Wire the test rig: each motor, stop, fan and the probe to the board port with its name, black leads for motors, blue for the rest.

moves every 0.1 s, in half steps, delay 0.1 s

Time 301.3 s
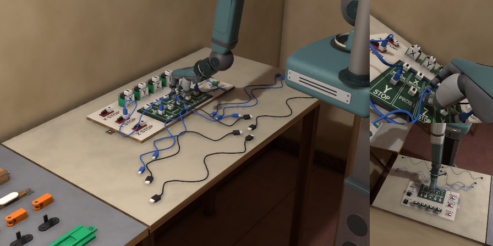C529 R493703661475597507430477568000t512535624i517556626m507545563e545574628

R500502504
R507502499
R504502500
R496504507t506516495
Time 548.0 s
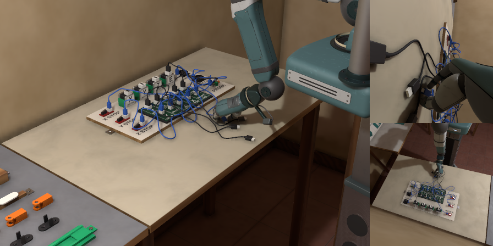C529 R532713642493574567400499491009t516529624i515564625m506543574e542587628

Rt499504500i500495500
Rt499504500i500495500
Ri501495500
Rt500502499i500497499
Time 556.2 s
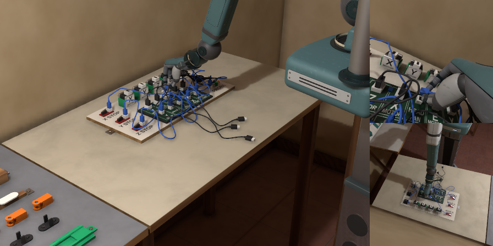C529 R485700676472596502441481578001t515535624i516557625m507545563e547576631

R505502503520482488500
R504502502513488493500
hold
hold
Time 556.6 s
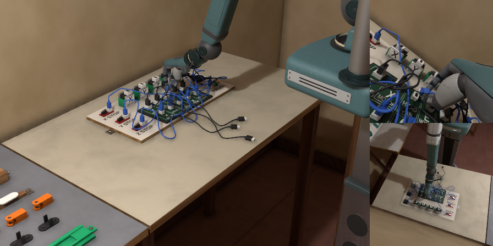C529 R486700677479597511430477567001t515535624i516557625m507545563e547576631

R510504510500504500500t501512496i502489496
R519510519500506500500
R516520517
R506524506
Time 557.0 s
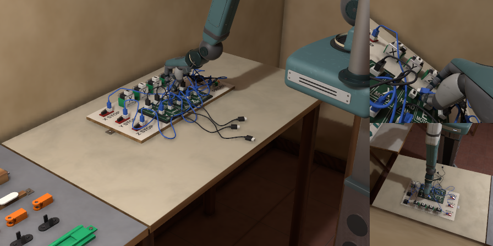C529 R488701679479597512431477568001t515535624i516557625m507545563e548576633

R497518496500500500500
R495508493500498500500
R493498492
R494494490500498500500
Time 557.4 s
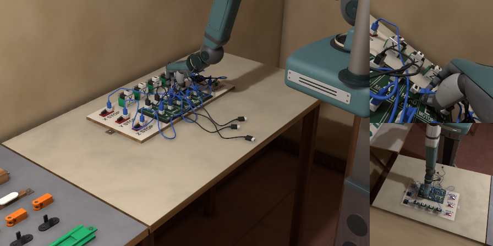C529 R488705679480597512431477568001t514535624i516557625m507545563e548580633

R494494490
R493494492500498500500
R498496499500500500500
R506494506
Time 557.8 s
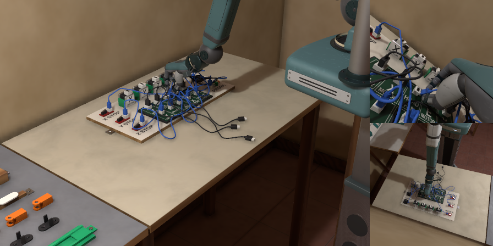C529 R487704677479597512430477567001t514535624i516557625m507545563e547579632

R506488506500502500500
R501482503
R493484496500498500500
R487490491
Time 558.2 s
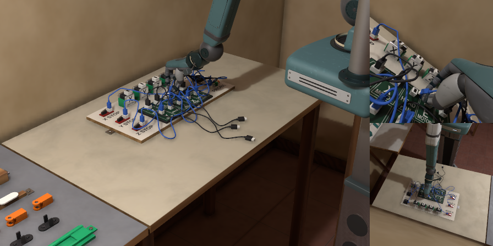C529 R488702678479597512430477568001t514535624i516557625m507545563e548577632

hold
hold
R500500500500500500500
hold
hold
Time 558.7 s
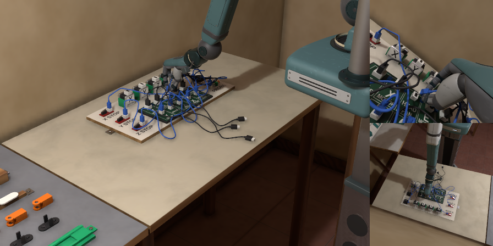C529 R486700677479597511429477567001t514535624i516557625m507545563e547576631

R498504499
R498510499
R500514504
R502514508
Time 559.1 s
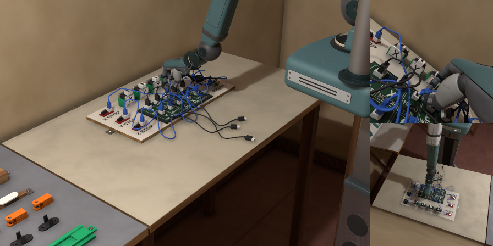C529 R486702677479597511429477567001t514535624i516557625m507545563e547577631

R508510502
R510506494
R502504496
R492502502
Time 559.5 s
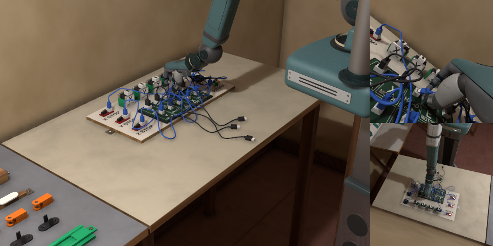C529 R487703677479597512430477567001t515535624i516557625m507545563e547578632

R498502499
R504502493
R499504497
R492504502
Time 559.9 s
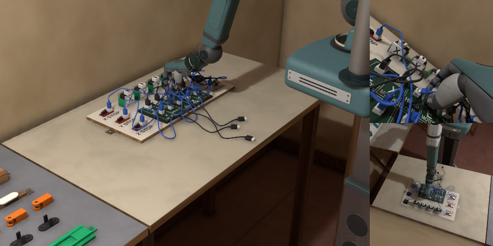C529 R487703677479597512430477567001t515535624i516558625m507545563e547578632

R496504498
R505504491
R504504493
R496506498
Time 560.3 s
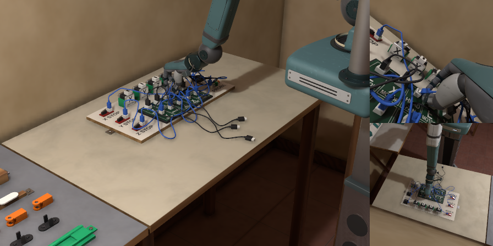C529 R487703676479597512430477567001t515536624i516558625m507545563e547578632

R492504498495498493500
R490502497490498488500i502487495
R488500496488498484500
R488502493486498484500
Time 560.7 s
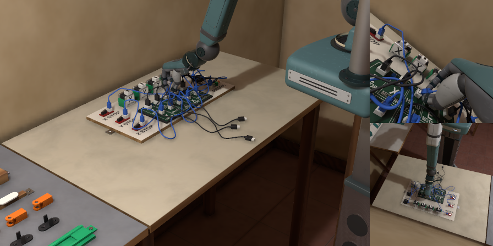C529 R486703676484598508428483567001t514536624i516558625m507545563e547577631

R486502492486498484500
R487504491487500486500
R491504491486510497500
R496504491486516506500
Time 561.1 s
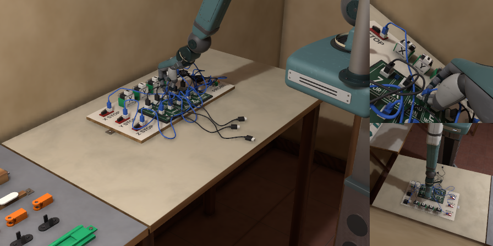C529 R484703675493600499427496568001t513536624i516557625m507545563e546576631

R497506494495506502500
R495506497504490493500
R496508500505492496500
R499510502500502500500
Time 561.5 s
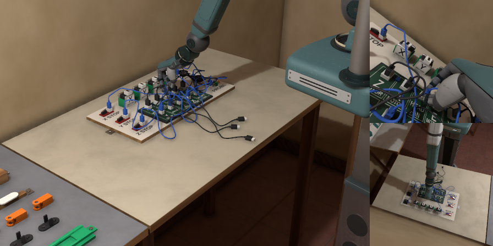C529 R483703675493600497428497569001t513535624i516557625m507545563e546577630

hold
R498508499497502501500
hold
hold
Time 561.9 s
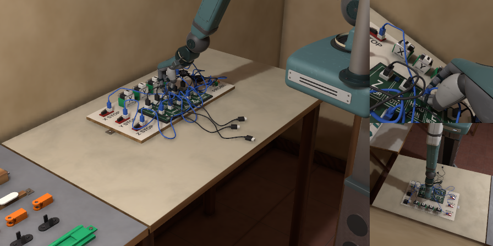C529 R483703675492600496430497571001t513535624i516557624m507545563e546577631

R498502499502494496500i502489496
R500496500507490495500
R498494499509492500500
R501492498510496510500
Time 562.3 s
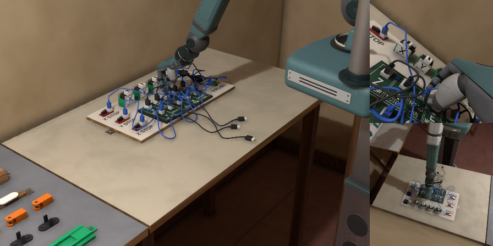C529 R484703675494600498426497568001t514535624i516557624m507545563e546577630

R504486500512500516500t502511497i501490497
R509480505514502516500
R514488508514502516500
R515500506512502516500
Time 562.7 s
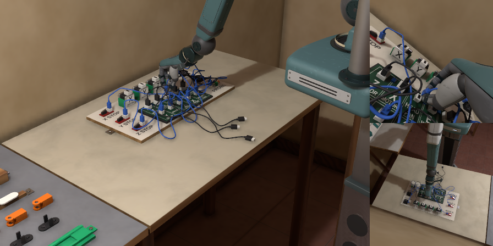C529 R484700676484599507428484567001t514535624i516558625m507545563e547575630

R510504503
hold
R502500501500500500500
hold
R500502500t502512496i502488496
R494506494t502513496
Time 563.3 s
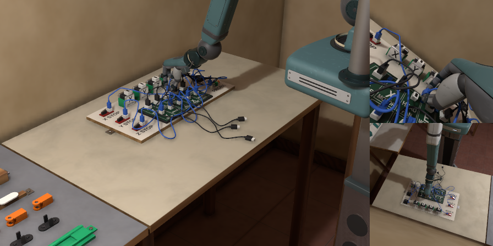C529 R486700677479597512429477567001t514535624i516558625m507545563e547576631

R490510488500498500500i502487496
R491510491
R496508495
R501506503
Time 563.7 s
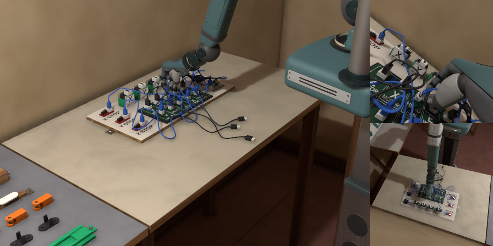C529 R484702675479597511429477566001t514535624i516557625m507545563e546577631

R503506506
R504506509500502500500
R504508509
R508508502
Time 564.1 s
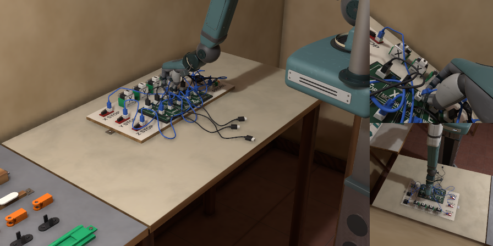C529 R485703676479597511429477566001t514535624i516557625m507545563e546578631

R512508495
R504506497
R495504504
R497504501t501513496i502486495
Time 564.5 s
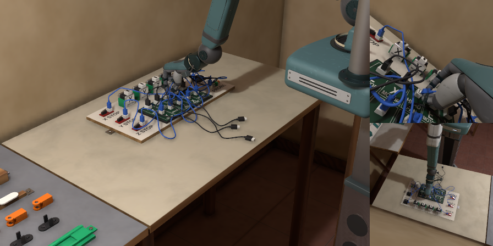C529 R486703676479597512429477567001t515535624i516557626m507545563e547578632

R506504494
R499504497
R492504502
R498504499
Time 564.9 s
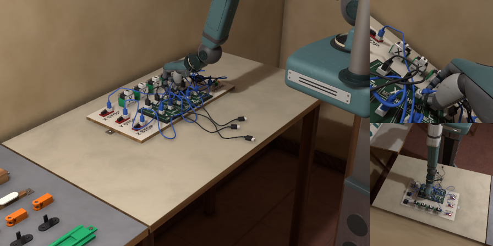C529 R486703676479597512429477567001t515536624i516558626m507545563e546578631

R506506492
R503506495
R498506499
hold
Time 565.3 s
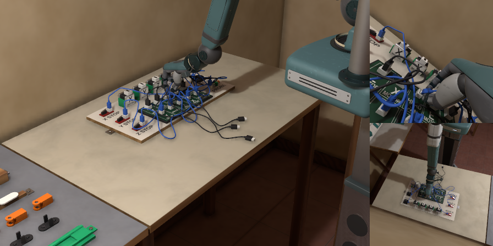C529 R486703676479597512429476567000t514536624i516558626m507545563e546578631

hold
R495506497497498494500
R493506496492498489500
R491506495490498488500
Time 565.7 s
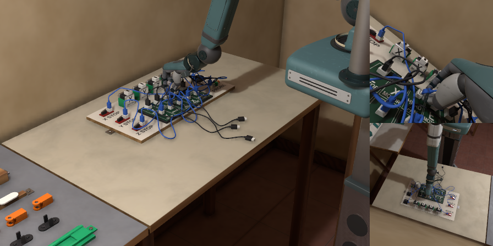C529 R485703676480597511429478567000t514536624i516558626m507545563e546578631

R493506496490498488500
R493506496490498488500
R493506496489500487500
R493506496489500487500
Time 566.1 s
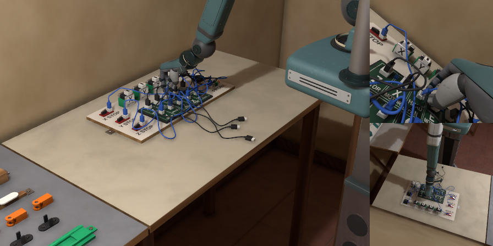C529 R484703675487599505427488567000t514536624i516558626m507545563e546577631

R494508494490500490500
R497508496488510498500
R500508496486518506500
R501508498495508502500
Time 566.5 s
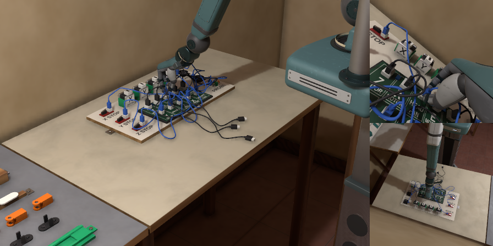C529 R483703675493600497428497569000t513536624i516558626m507545563e546577630

R501508498505492496500
R500508500505494496500
R502508501497504501500
R501508503497504501500
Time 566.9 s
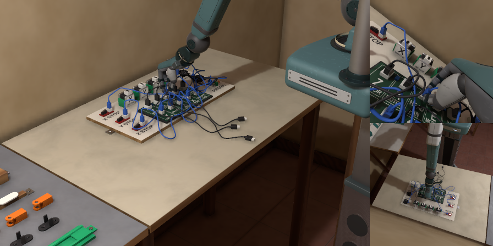C529 R484703675493600497429497570000t513536624i516558626m507545563e546577631

R499508502501498498500
R498508499
R499508497498500499500
hold
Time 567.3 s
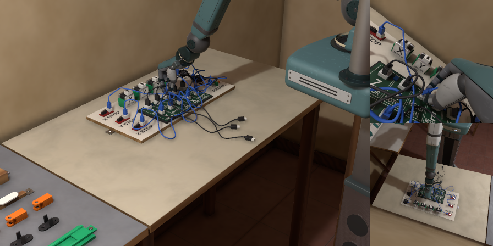C529 R484704676493600497429497571000t513536624i516558626m507545563e546577631

R499508497
hold
R499508497500500500500
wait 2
R497508496496504503500t504517494i503482493
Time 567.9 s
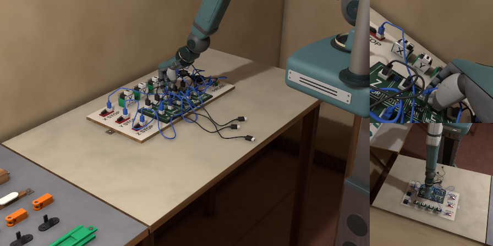C529 R484704676492600496430497571000t513536624i516558626m507545563e546577631

R498510495495506504500t506530487i506470485m500500501
R498512495497502501500t508539478i509461475
R498514495501496498500t508539478i509461475
R500516496497502501500m500500499
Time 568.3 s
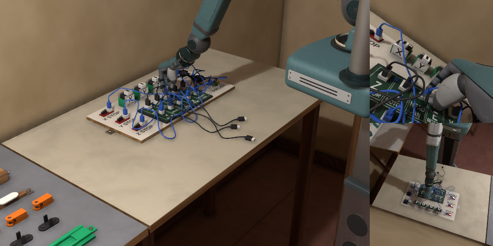C529 R484704675490599495432497573000t512537623i516557626m507545563e546578631

R500518496494510506500
R500520496497504501500t509539479i509460475
R500522496503492495500
R500524496
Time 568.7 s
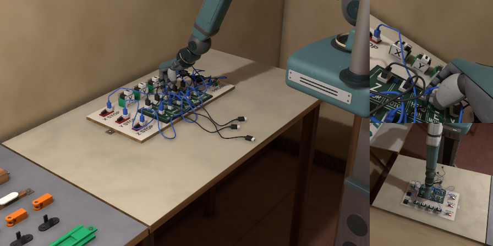C529 R484704675488599494434497575000t511538623i516557626m507545563e546578631

R500524496498502499500
R500524496
hold
hold
